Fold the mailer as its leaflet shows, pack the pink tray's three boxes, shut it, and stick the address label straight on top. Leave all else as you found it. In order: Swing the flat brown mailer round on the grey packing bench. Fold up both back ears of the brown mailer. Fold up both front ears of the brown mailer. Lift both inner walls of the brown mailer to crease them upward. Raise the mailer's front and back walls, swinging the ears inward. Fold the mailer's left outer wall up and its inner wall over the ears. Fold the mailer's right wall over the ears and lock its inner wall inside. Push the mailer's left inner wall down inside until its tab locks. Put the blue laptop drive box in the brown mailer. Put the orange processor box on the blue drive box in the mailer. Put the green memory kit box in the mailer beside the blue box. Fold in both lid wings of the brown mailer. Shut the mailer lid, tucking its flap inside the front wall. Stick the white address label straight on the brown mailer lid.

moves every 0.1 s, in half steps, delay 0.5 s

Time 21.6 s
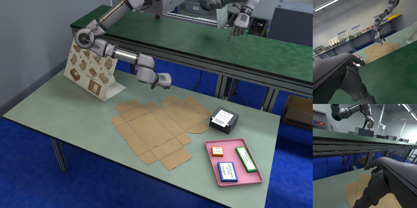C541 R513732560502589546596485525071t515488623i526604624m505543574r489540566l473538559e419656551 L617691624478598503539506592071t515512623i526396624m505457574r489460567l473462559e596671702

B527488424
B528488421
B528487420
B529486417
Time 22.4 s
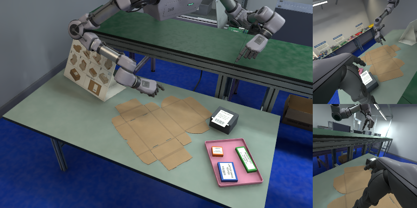C541 R497732544521589541597485483071t515488623i526604624m505543574r489540566l473538559e408656575 L619691559481598512574506567071t515512623i526396624m505457574r489460567l473462559e632671637

B529487418
B528487420
B527487423
B527488425
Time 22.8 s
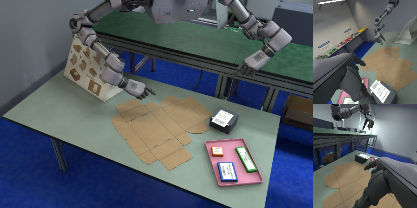C541 R485732538531589534590485459071t515488623i526604624m505543574r489540566l473538559e407656591 L606691522485598516589506546071t515512623i526396624m505457574r489460567l473462559e639671594

B525489428
B524490432
B523490436
B522491440
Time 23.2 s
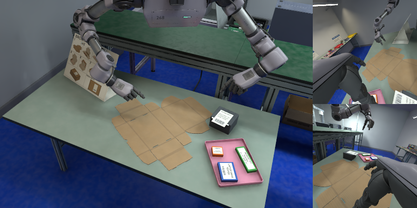C541 R471732535538589525577485438071t515488623i526604624m505543574r489540566l473538559e409656606 L585691489490597520597506523071t515512623i526396624m505457574r489460567l473462559e635671551

B519492445
B517493451
B516493457
B514494462
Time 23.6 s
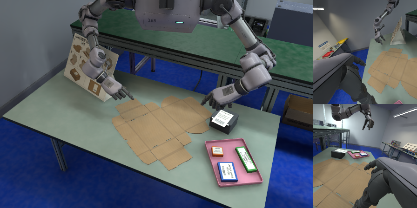C541 R460732536543589516562485423071t515488623i526604624m505543574r489540566l473538559e414656618 L561691466494597522600506501071t515512623i526396624m505457574r489460567l473462559e623671517

B511496469
B509497475
B507497481
B504498488
